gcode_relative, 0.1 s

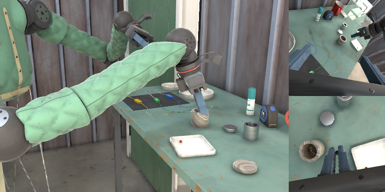R 881 60 79, 31 16 -94, 46 -89 0, 8. L 631 299 218, 81 -35 -47, -21 -92 32, 110. Camera 1069 -800 372, -39 88 -28, 92 40 0

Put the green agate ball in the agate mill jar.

T1 G91 G1 X-4.7 Y16.0 Z-1.4 A0.0 B0.0 C0.0 S5.7
